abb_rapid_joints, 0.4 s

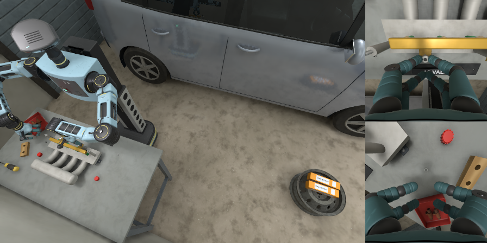R joints 91 71 -110 120 -100 73 -89, 395 -284 907, 0 0 -100, 76 -65 0, 25, tips 19 -21 109, 19 21 110, -19 21 109, -19 -21 109. L joints 82 36 -94 124 -100 86 -3, 345 69 949, 0 0 -100, -2 -100 0, 9, tips 19 11 131, 19 -14 131, -19 -6 130, -19 6 130. Torso joints 740. Base. Camera 501 870 1950, -42 -21 -88, -33 94 -6
T_ROB_R: MoveAbsJ [90.6,71.0,-109.7,119.6,-99.7,73.4,-89.2], vmax, fine, tool0;
T_ROB_R: g_MoveTo 25.3;
T_ROB_R: Set_thumb [18.5,-20.7,109.3];
T_ROB_R: Set_index [18.6,20.8,109.5];
T_ROB_R: Set_middle [-18.6,20.8,109.0];
T_ROB_R: Set_ring [-18.6,-20.6,109.0];
T_ROB_L: MoveAbsJ [82.2,35.7,-94.1,123.8,-100.3,86.3,-2.7], vmax, fine, tool0;
T_ROB_L: g_MoveTo 8.9;
T_ROB_L: Set_thumb [18.7,10.7,130.7];
T_ROB_L: Set_index [18.6,-14.4,130.6];
T_ROB_L: Set_middle [-18.6,-5.9,130.1];
T_ROB_L: Set_ring [-18.6,5.5,130.1];
Set_torso [740.4];
Set_base [0.0,0.0,0.0];

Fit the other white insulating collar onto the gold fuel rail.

T_ROB_R: Set_thumb [18.5,-20.6,109.3];
T_ROB_R: Set_index [18.6,20.8,109.6];
T_ROB_R: Set_middle [-18.6,20.4,109.2];
T_ROB_R: Set_ring [-18.6,-20.3,109.4];
T_ROB_L: MoveAbsJ [81.4,35.8,-94.9,123.5,-101.5,85.6,-2.8], vmax, fine, tool0;
T_ROB_L: g_MoveTo 0.0;
T_ROB_L: Set_thumb [18.7,3.3,127.1];
T_ROB_L: Set_index [18.6,-3.7,126.2];
T_ROB_L: Set_middle [-18.6,3.5,125.6];
T_ROB_L: Set_ring [-18.6,-3.9,125.6];
